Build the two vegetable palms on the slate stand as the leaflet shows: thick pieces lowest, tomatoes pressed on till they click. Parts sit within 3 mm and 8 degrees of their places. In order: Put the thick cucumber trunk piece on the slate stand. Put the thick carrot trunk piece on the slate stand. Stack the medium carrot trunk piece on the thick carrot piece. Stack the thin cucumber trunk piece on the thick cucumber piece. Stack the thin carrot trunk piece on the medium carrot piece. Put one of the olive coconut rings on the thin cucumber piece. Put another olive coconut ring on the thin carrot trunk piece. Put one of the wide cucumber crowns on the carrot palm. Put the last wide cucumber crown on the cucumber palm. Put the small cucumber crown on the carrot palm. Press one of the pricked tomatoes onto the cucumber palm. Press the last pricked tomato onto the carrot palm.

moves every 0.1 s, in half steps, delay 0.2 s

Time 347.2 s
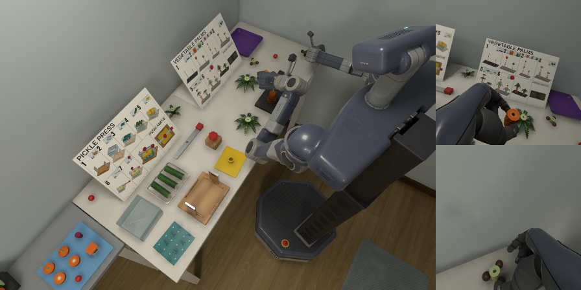C561 R626781555478572566595500532037t515511624i515582626m507543574r490540566l478540559e668733462 L551733469516565575598500479010t515470625i515435625m507455562r490458556l478458551e532751380

R499498498 L527498501501516498500
L511500499502510499500
L503502497
hold
hold
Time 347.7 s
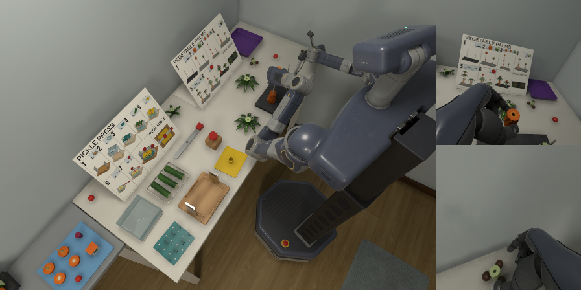C561 R626782555478572566595500532037t515511624i515582626m507543574r490540566l478540559e668733462 L560732470528564572593500464010t515470625i515435625m507455562r490458556l478458551e532752380

hold
R498508508 L499508496
R493518519 L497516495
R491526522 L497520497
R492528521t500504500i500497500 L499524498
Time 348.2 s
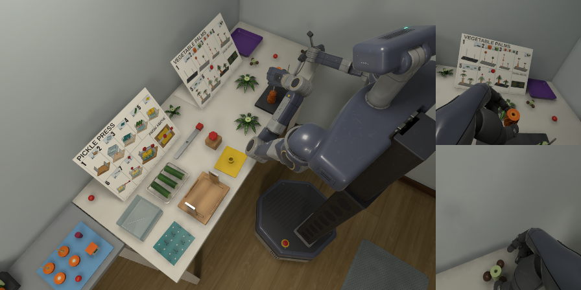C561 R625784558478572566595500532037t515511624i515582626m507543574r490540566l478540559e666734463 L560734470528564572593500464010t515470625i515435625m507455562r490458556l478458551e533753378

R495524511t500505500i500496500 L499540496
R499516502t500505500i500495500 L499556496500500500500
R501506498t500504500i500495500 L501570496e509524455
Rt500504500i500494500 L501578496e510522451
R499500498500502500500i500494500 L499580496
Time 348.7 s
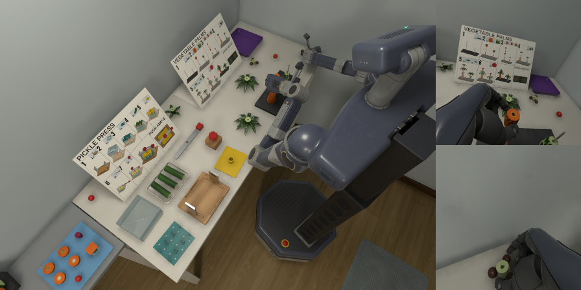C561 R624790561478572566595500532029t515516624i515577626m507543574r490540566l478540559e661735464 L560747470528564571593500464010t515470625i515435625m507455562r490458556l478458551e535758369

Rt500504500i500494500 L499574498
Rt500504500i500493500 L501556498
Rt499500500i500498500 L501536496t500494498i501507498r500499499
Rt500504499i500494498m500500499r500500499 L499518496t500498499i500502499r500499500
Rt500509498i501490497m500500497r500500497l501500498 L499508498t500501500i500499500r500501500
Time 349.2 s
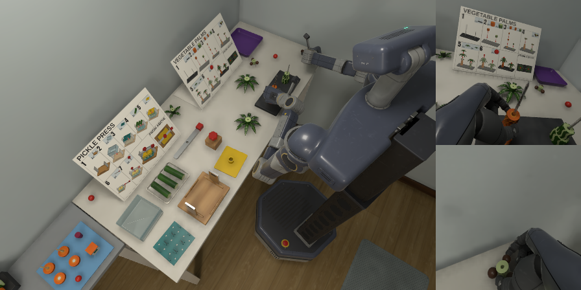C561 R624790561478572566595500531024t516519625i515572626m507543574r490540566l478540559e661735464 L560765470528564572593500464010t516470625i515435625m507455562r490458556l478458551e539762358

Lt500502500i500498500r500501500
Rm500500497r500500497l501500497 Lt500503500i500497500
Rt499507499i500494499m500500497r500500497 Lt500504500i500496500
Rt499506499m500500497l500500498 Lt500510500i500492500m500501505r500501502l500501501
Rt499507499m500500497r500500497l500500498 Lt500508500i500494500m500502507r500501506l501502505
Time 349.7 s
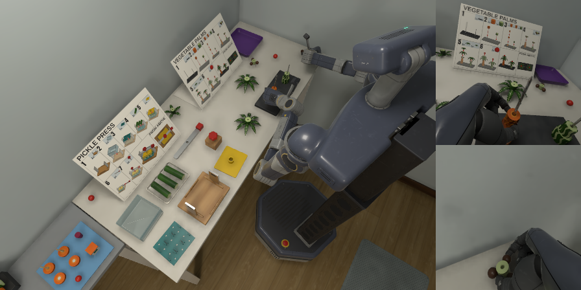C561 R624790561478572566595500531022t516519624i516570625m507543570r490540562l479540556e661735464 L560766470528564571593500464016t515473624i515431625m507455562r490458556l478458551e540763358

Rt500508499i501493499m500500497l500500498 Lm500501508r500501505l500501504
Rt500509499i501492499m500500497r500501497l500501498 Lm500500506l500501503
R501494496m500500497l500501498 L498492493m500500504r500500502l500500502
R501484496r500501498l500501498 L494478484m500500503r500500502
R499470498500496500500t500506499i500494499m500501498r500501499e515486504 L484466475500504500500t500505500i500496500r500500502l500500502
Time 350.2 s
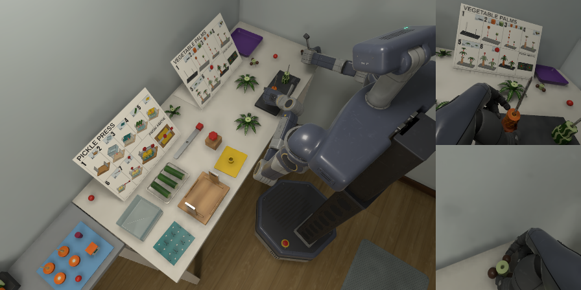C561 R624790561478572566595500531022t515520624i515570626m507543565r490541558l478541553e661735464 L560765470528564571593500464026t515481624i515425625m507456572r490460562l478460556e540763357

R498456493500486500500t500504499i500496499m500501500e531482501 L470460466498510501500r500500502
R492446483501478498500m500500502r499501502l500500501e545484490 L452470459496516501500r500500502l500500502
R483436472500472500500m500500503l501499502e552482486 L433490451496522501500r500500502
R474430461500466500500t501505500m500500503r500500502e555482483 L423510442495522503500
R464430450500464500500e551480482 L423522436497520503500l501501501
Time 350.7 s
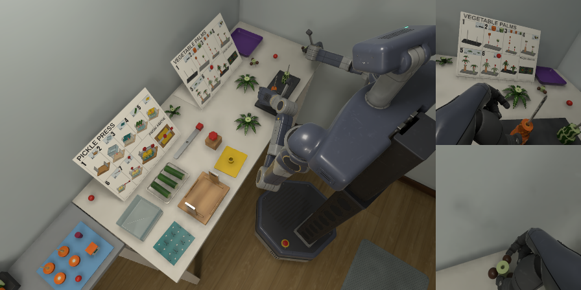C561 R621778558469572562589500545023t515519624i515571625m507544566r490542559l478541553e671731462 L549759461535567566588499453032t515486624i515421625m507456574r490460565l478460559e544765347

R458434442500464500500t501506499i501495499e545480482 L426532433499516502500
R456440437500464500500t501507499i501494499m500500499e540478484 L431536430499510502500
R452448434500464500500t500508499i501493499r500501499l500501499e535478487 L437540430499508502500
R449454431500464500500i501492499m500500498r500501498e531478488 L443542431499506502500
R448458429500464500500t501509499i501491499m500500497l500501498e526478491 L454538443499504502500
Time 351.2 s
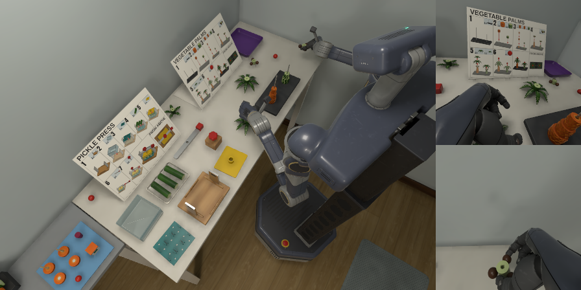C561 R609761542450572548569500572023t515520624i515571625m507544567r490542559l479540554e683725457 L530767442543568560582500442032t515486624i515421625m507456574r490460566l479461560e569765336

R450462429500464500500i501491498r499501498e523478492 L471530463
R451470432500464500500m500501498e519480493 L485522479500502500500
R451476432499464502500e516480494 L495510490
R453482432499464502500t501507499i501493499r500500499e516478496 L499502496
R456488437500464500500t500504499i500496499m500500501e513480498
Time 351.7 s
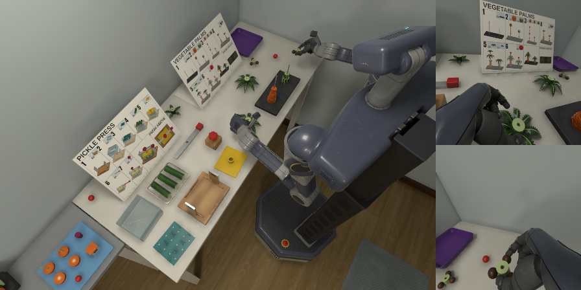C561 R596752524438572530544499590023t515520624i515570625m507545563r490543557l478541552e688720455 L523774434544568559580500440032t515486624i515421625m507456574r490460566l479461560e576763336

R460494445500466500500t500506499i500495499m500499502r500499501l500500501e511482499
R467500455499470502500t500504499i500496499m500499503r500499502l500499502e511482499
R478502467499476502500r500499503e511482499
R489504482500482500500m500500502l501499502
R496504493500488500500
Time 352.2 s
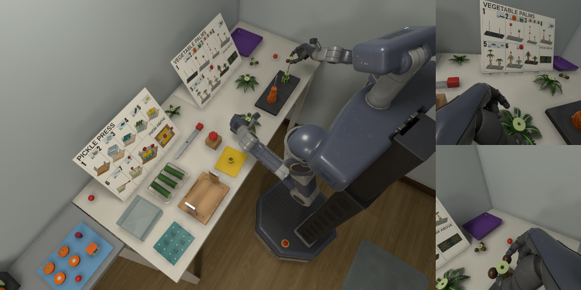C561 R585751508431572508512500599023t515519624i515570625m507544566r490542559l478540553e692714455 L523774433544568559580500440032t515486624i515421625m507456574r490460566l479461560e576763336

hold
hold
hold
R499506498
R499512498
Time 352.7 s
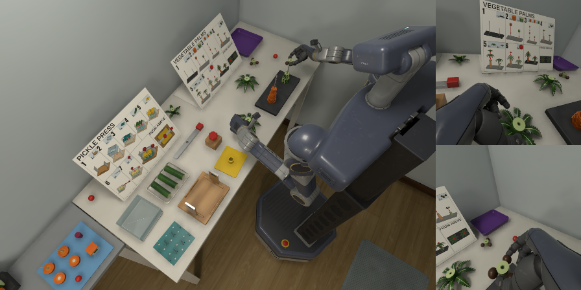C561 R584752507431572505507500600023t515519624i515570625m507544567r490542560l479540554e693713455 L523774433544568559580500440032t515486624i515421625m507456574r490460566l479461560e576763336

R499516498
R499518498
R499528498
R499538498e494526492
R501546498e493532488
